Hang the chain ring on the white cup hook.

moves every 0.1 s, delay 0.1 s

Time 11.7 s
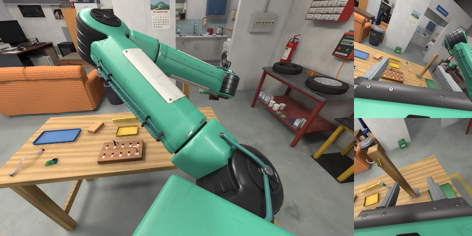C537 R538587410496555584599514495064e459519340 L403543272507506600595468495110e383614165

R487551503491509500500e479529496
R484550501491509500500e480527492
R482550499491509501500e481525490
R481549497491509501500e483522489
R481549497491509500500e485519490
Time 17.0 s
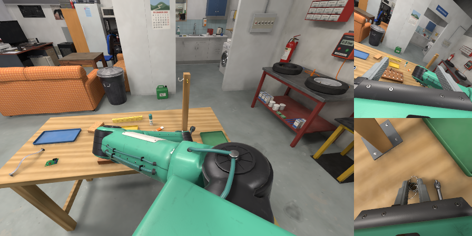C537 R521682409515586549596499471021e446590335 L403543272508506600595468495110e383614165

hold
hold
hold
R499502501500499501497
R499502501500499501496
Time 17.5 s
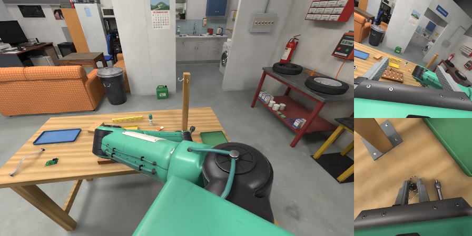C537 R521682409515586549596500471019e446590335 L403543272507506600595468495110e383614165

R499502501500500501508
hold
R500500501500500500505
R500493501500499501500
R501484500e497487502
R504473497500500500496e496479503
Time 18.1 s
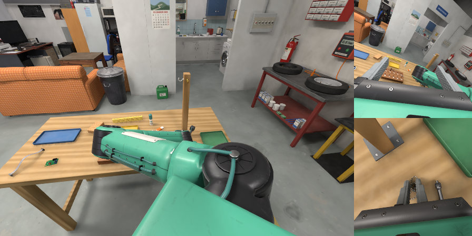C537 R521681409515586549596500472014e446590334 L403543272508506600595468495110e383614165

R505468496501501500500e494475501
R504479497500501500497e497485501
Re499495500
R501500500500500500497
hold
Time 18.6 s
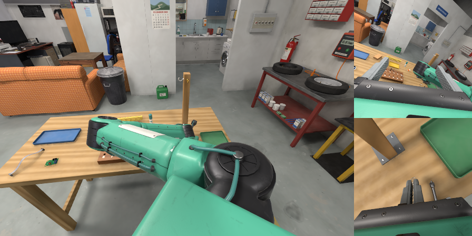C537 R522671408515586549596500471004e445582335 L403542272508506600595468495110e383614165

hold
hold
R500503499500500500538
R500508499
R500510500
